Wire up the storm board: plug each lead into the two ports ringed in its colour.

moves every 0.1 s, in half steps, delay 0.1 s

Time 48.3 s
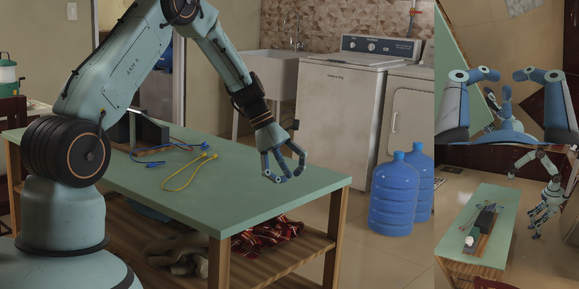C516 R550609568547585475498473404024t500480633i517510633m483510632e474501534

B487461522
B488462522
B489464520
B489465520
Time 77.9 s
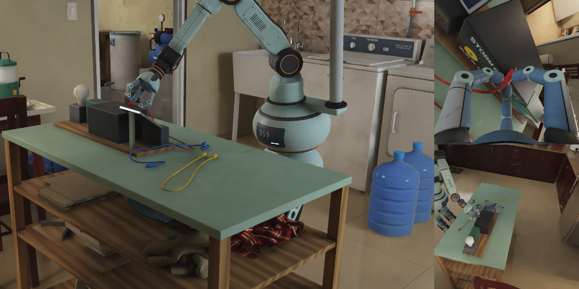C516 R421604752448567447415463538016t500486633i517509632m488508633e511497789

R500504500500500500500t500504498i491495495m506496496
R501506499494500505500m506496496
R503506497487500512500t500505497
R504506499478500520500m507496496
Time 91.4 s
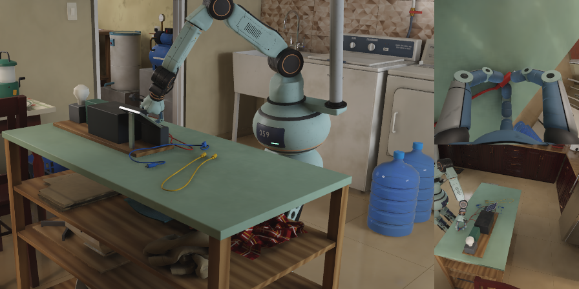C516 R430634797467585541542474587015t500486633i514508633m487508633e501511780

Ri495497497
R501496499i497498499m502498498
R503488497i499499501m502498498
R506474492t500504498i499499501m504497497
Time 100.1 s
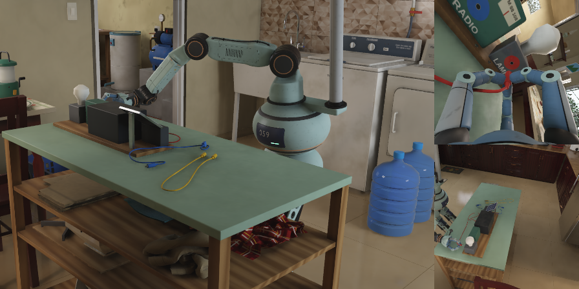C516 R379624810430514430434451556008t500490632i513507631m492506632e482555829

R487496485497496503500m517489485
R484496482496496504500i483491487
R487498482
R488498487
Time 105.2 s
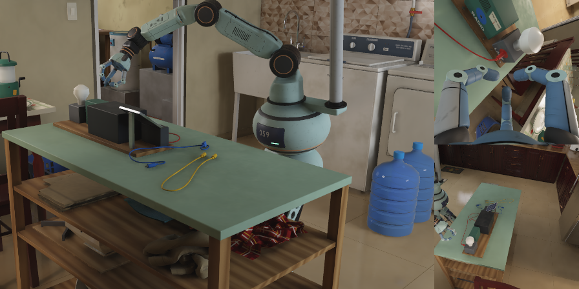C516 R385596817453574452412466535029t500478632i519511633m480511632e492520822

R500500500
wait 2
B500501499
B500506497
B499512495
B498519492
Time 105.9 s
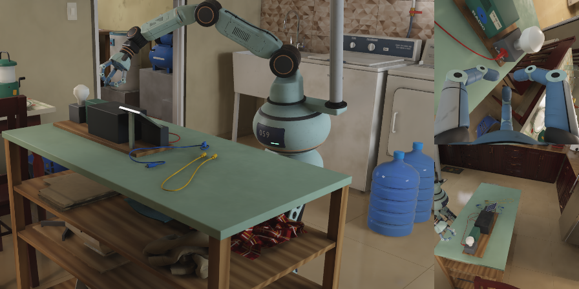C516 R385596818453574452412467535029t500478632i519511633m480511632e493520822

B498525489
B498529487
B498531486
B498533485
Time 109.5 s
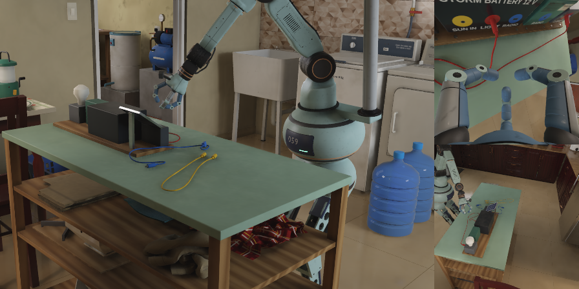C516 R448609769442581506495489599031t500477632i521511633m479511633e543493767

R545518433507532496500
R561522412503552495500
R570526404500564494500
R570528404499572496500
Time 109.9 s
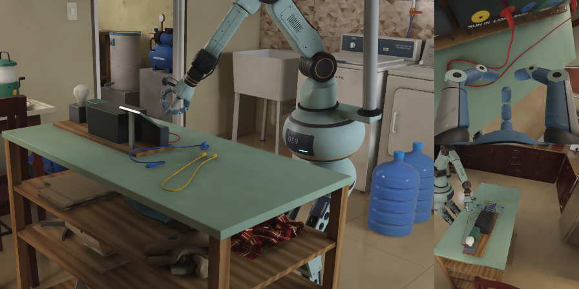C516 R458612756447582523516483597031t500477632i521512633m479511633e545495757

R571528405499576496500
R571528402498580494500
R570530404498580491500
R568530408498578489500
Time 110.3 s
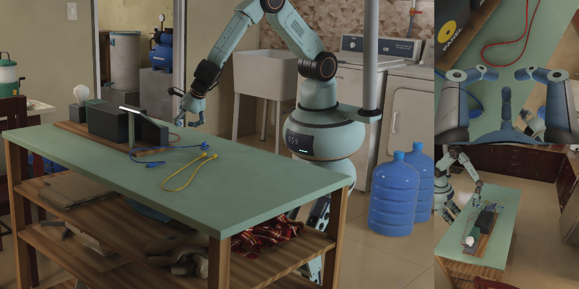C516 R474618736470583546565483574031t500477632i521512633m479511633e544504740

R560524417498570486500
R548518434498556486500
R531512457499536490500
R517508474499522493500
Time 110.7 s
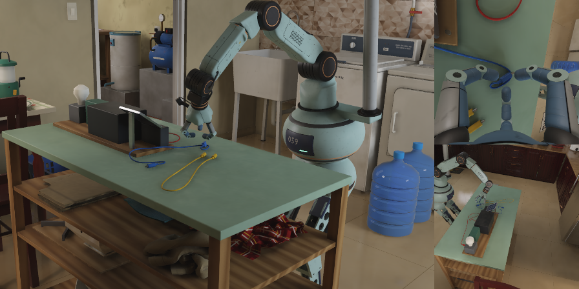C516 R487623719500585553590477536031t500477632i521511633m479511633e540518729

R505504490499510496500
R500500500500504500500
hold
R499500501
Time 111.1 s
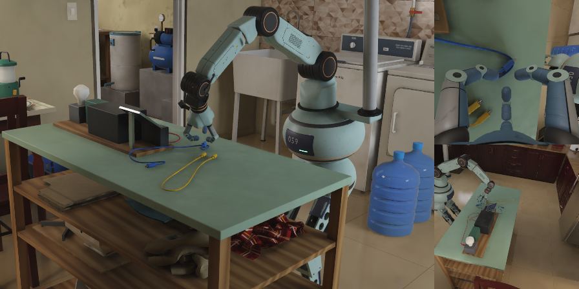C516 R491624714512585552594474522031t500477632i521511633m479511633e538521727

hold
hold
hold
R501506507504498499500
R502514514509496498500
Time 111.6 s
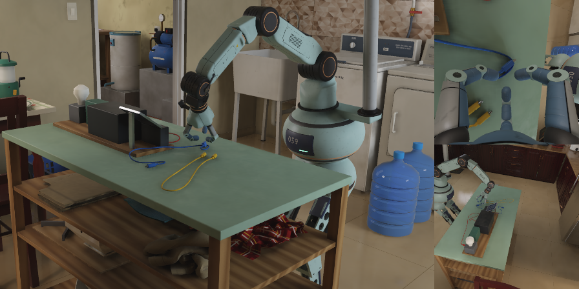C516 R491624714511585552594474522031t500477632i521511633m479511633e538521727

R504524520513496497500
R506530524519494497500
R506530524516494497500
R503526519511496498500
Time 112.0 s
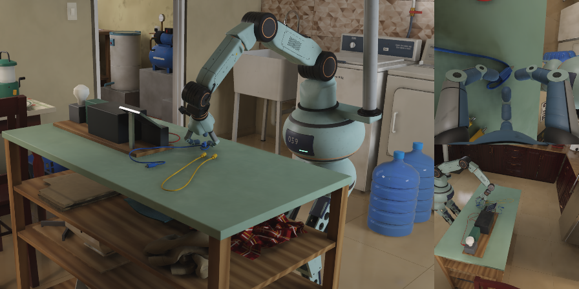C516 R492630719511578562592469523031t500477632i521511633m479511633e537526725

R502518511
R501510504503500500500
hold
R501504501
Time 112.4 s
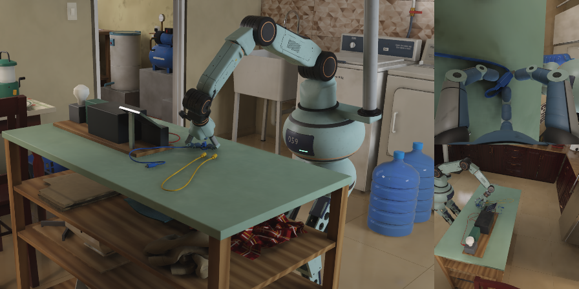C516 R492632721511575565592468523031t500477632i521511633m480512632e536529724

Rt500506500i494497499m505497500
Rt500501500i498499499m501499500
Rt500502499i496498498m503498498
Rt500504498i494497497m506496497
Ri494497497
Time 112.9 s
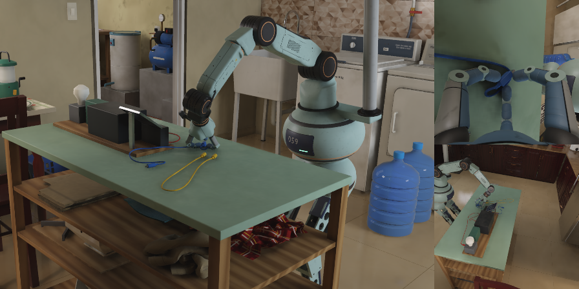C516 R492633721511575565592468523025t500480632i517510632m482510632e536529724

R500496500
R499486496t500503500i497498499m503498499
R498472489t500501501i499499501m500500501
R498464483t500500501i501501502m499501502
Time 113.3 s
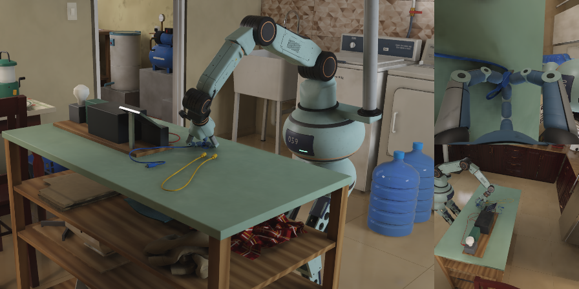C516 R492631721511575565592467522013t500484631i512507629m488507630e536529724

R497466481t500501501i501500502m500500501
R497472484t500501500i500500501
R499484490t500502500m501499500
Ri499499500
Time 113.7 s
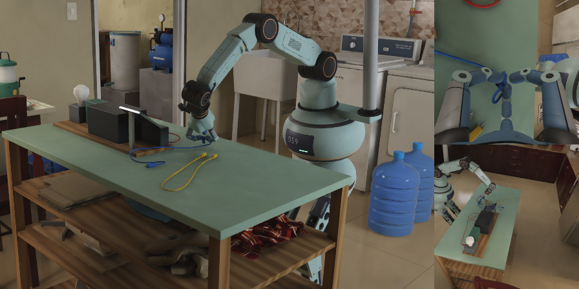C516 R492624718511575565592467522013t500485632i512507631m487507631e538527724

Ri499499500m502499500
Ri499499500
Rt500502499
Ri499500500
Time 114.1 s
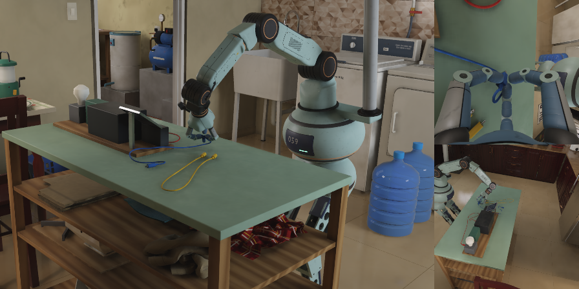C516 R492624717511575565592467522012t500485632i511506631m488507632e538527724

Rm502498499
Ri499500500
R499498501500498500500t500502499
R497496505500492500500t500503499i498499499
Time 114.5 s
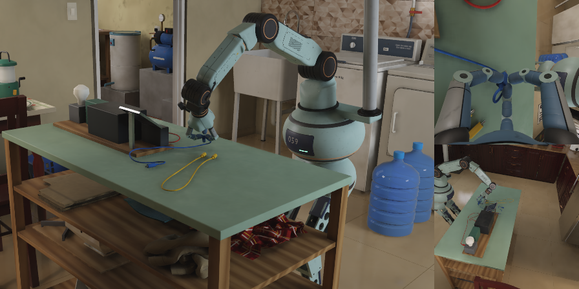C516 R492624717511575565592467522011t500486632i510506631m488508632e538527724

R495492512500486503500m503497498
R487484522498476504500
R481478530498464504500
R476474537500452506500t500503498
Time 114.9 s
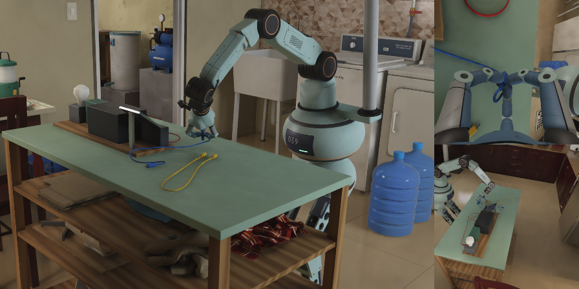C516 R490622720503576565589469533009t500486633i509505630m489508632e540522725

R473472542500444506500
R468470545498442504500i499499500
R462470544499442501500t500504498i498499499m504496497
R458472543499442501500t500505498m505495497
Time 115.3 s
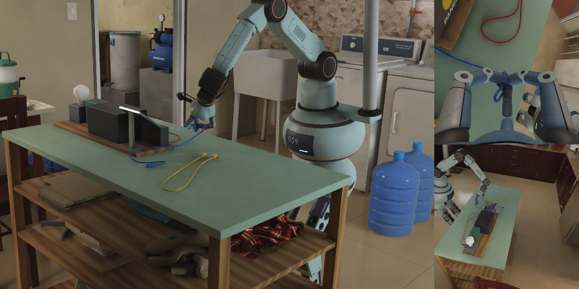C516 R483616729475576560570472565009t500486632i508505630m489508632e546508732

R455472543499442501500t500504498m504496497
R452472542497440500500m503496498
R448474541499442499500m504495497
R444474539500444500500t500504498
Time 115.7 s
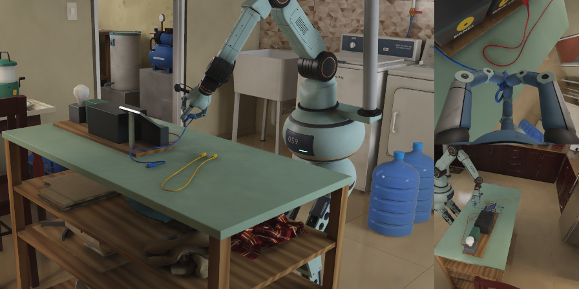C516 R472610738451577541534473590007t500487633i507504630m489509632e550496744

R441474539500442500500t500503498i501500501m503496498
R440476537497446500500i500500501
R435478539496450501500
R433480536491454502500
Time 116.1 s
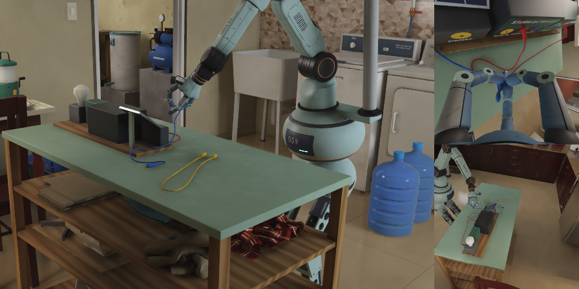C516 R459605745439578517494474596008t500487633i507504630m490509632e551491755

R430480535487462501500
R428480534477476501500i501500500m502496498
R425476529470484502500t500502499i502501501
R425478527480474504500m501497499
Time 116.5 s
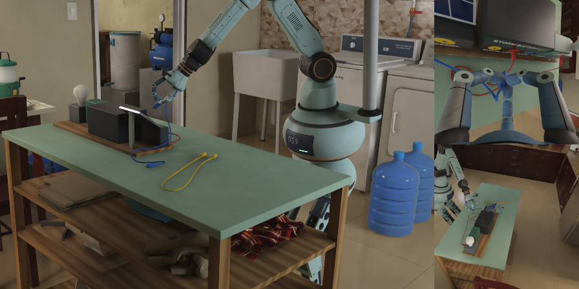C516 R444601753437577491467484593008t500487633i507504630m489509632e545492765

R426480525494456508500
R435484523506448510500m502497498
R439488519512446511500
R441490518516446512500
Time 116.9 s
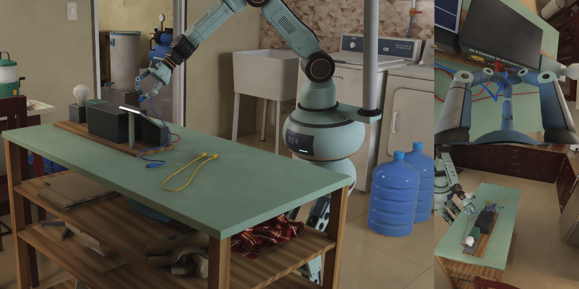C516 R429597758440574469442488581009t500487633i509505631m489508633e536498773

R445494516516448512500t500503498
R452496515518452511500i499500499
R462496515516460510500
R474496510512472508500
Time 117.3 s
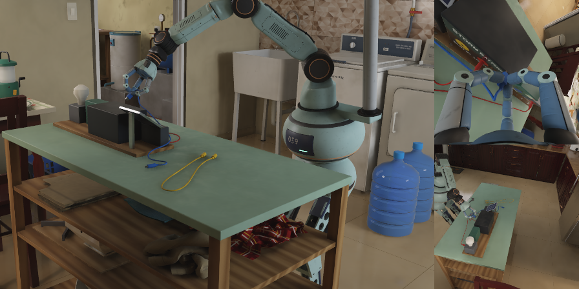C516 R417595761450574456417473549009t500487633i509505631m489508633e526509780

R484500506507484505500
R491500502503492503500
hold
hold
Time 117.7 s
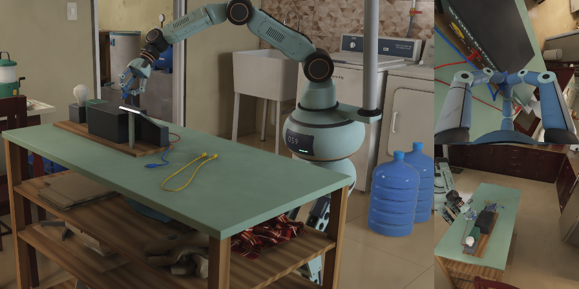C516 R413595763454576453412468534009t500487633i508505630m489508633e522515782

hold
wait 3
R497504497494498505500
R493510493489498512500
R489516488482500519500
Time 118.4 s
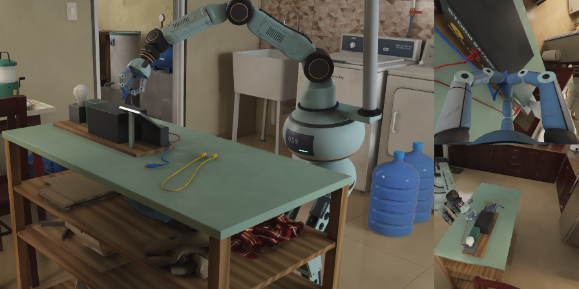C516 R413595762453574452412467535009t500487633i508505630m489509633e522515782

R488520487478500520500
R491520492483500517500
R492516497489502512500
R496512498
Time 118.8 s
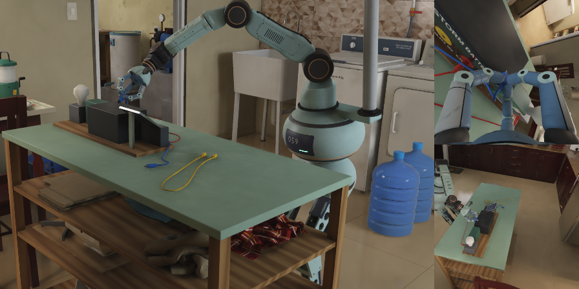C516 R411598760445561443417461539009t500487633i508505630m489509633e520518783

R499514499499500501500
R499514499
R499512499
R500510500
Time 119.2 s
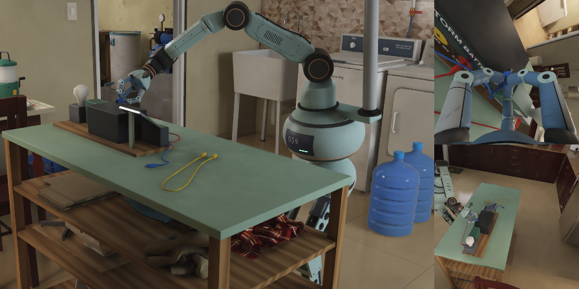C516 R410601759442557442418459541008t500487633i508505630m489509632e519520784

R500510500
Ri498498499m503496497
Rt500504498i496497498m504495497
Rt500505497i495496497m505494496
Rm506494496
Rt500504498i495497498m505495497
R500508500501500499500t500501499i498499499m502498499
R501506501503500497500t500499500i501501500m499500500
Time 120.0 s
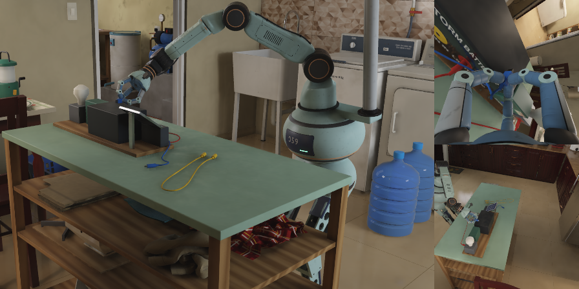C516 R410602759442557442419459541009t500487633i509506631m490510632e519520784

R503506503505500493500t500498500i502501500m498501500
R504504504506500492500t500499500i500500499m499500500
R504504504507500493500t500497500i501501500m497501500
R504504504506500495500t500494500i503502500m495502500
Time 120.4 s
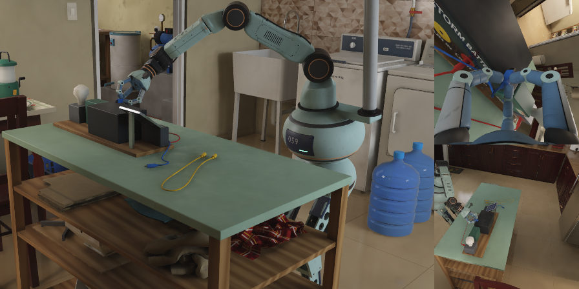C516 R410603760444561443417461540013t500486633i512507631m489510632e519520784

R503506503506500495500i504502500m495501500
R503506503504500496500t500495500i506503501m494501500
Rt500496500i506503501m495500500
R501504501501500499500i506503501
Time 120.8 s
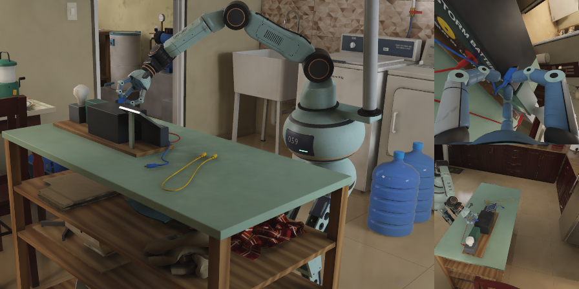C516 R411603761446565446416462538023t500480633i516510631m485512632e519519783

R501504501i502501501
R501502501i499500500
R501502501i498499500
hold
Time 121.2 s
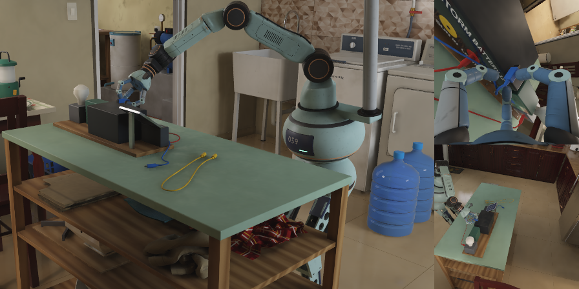C516 R412604761447566446415462538031t500477633i522513633m481512632e519520783

hold
Ri497498500
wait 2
R501504501503500497500t500496500i501500499m496502500
R503504503505500493500
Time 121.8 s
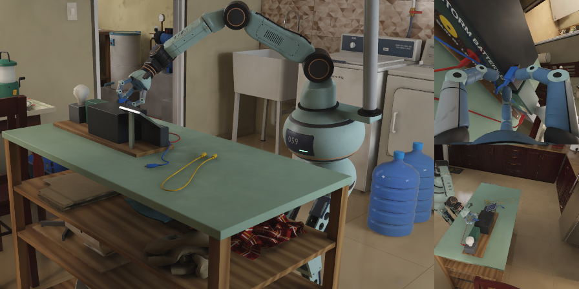C516 R412604761447566447415462538032t500477633i521512633m480512632e519519783

R503504503506500492500i501500498
R503504503507500493500i500500499
hold
hold
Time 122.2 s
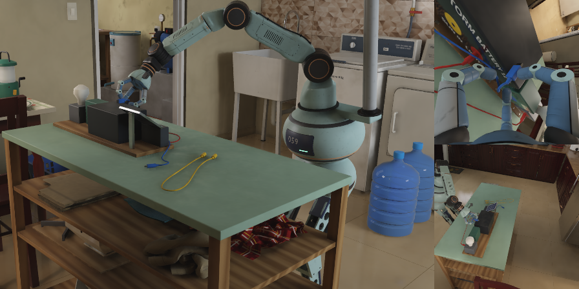C516 R412605762450570449414464536039t500473633i525514632m477514633e519519783

hold
Rt500506500i499500500m504497500
Ri499500500
Ri500500501m504497500
Rt500503500i499500500m504498500
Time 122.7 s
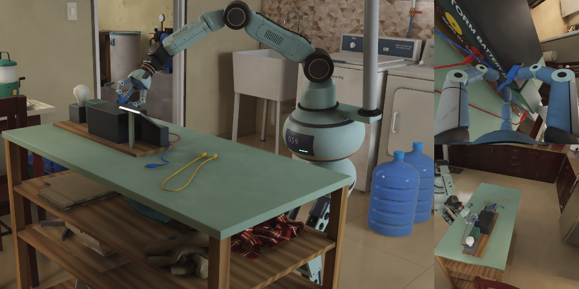C516 R413605762450571450414464536034t500478633i525514633m480511633e520519783

Ri499500500m504498500
Rt500502500i499500500m504498500
Rt500503500m504498500
Rt500503500m504498500
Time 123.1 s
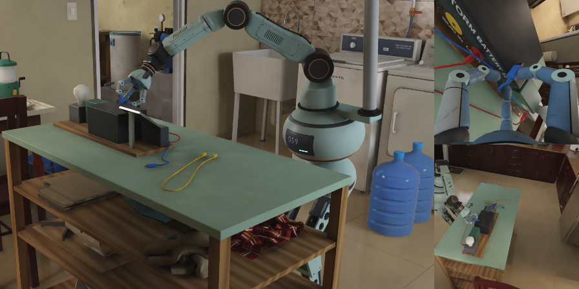C516 R413605762450571450414464536029t500480633i525514633m484509633e520519783

Rt500503500m504498500
Rt500503500m504497500
Rt500503500m504497500
Rt500504500m505497500
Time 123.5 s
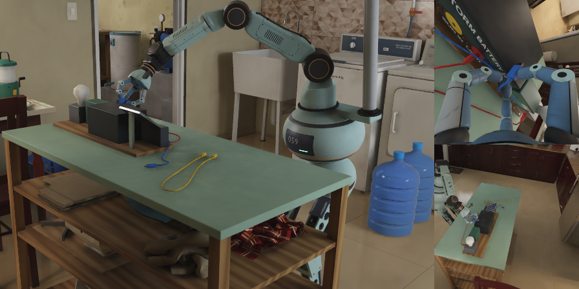C516 R413605762450571450414464536023t500484633i525514633m489506633e520519783

Rt500504500m505498500
Rt500504500m505498500
Rt500504500m502499500
Rt500504500i499500500m500500499
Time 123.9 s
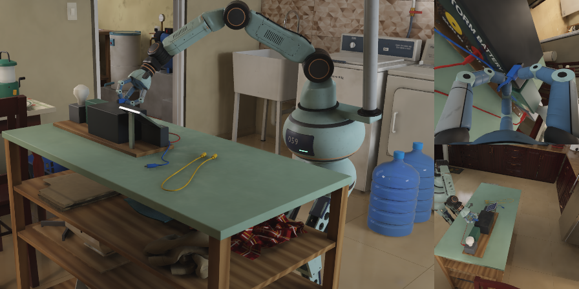C516 R413605762450571450414464536016t500489633i525515633m493504633e520519783

Rt500505500i499500500
Rt500505499
Rt500506499i500499500
Rt500506500
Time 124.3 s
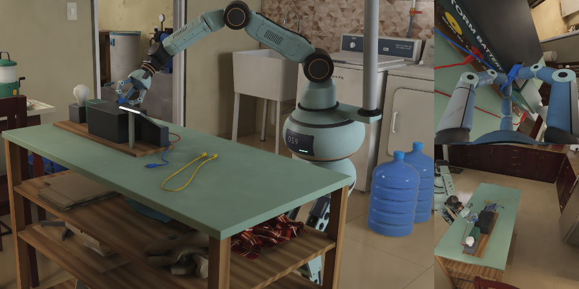C516 R413605762450571450414464536015t500493633i526515633m492505633e519519783

Rt500506500
Rt500502498i496497499m504497498
Rt500503496i492496497m507496496
hold
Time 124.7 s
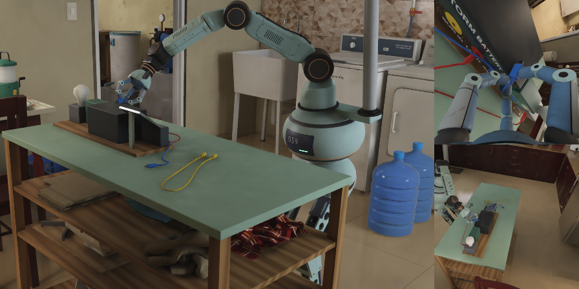C516 R412605762450571450414464536012t500497634i526515633m492504633e519519783

hold
R500502500
hold
hold
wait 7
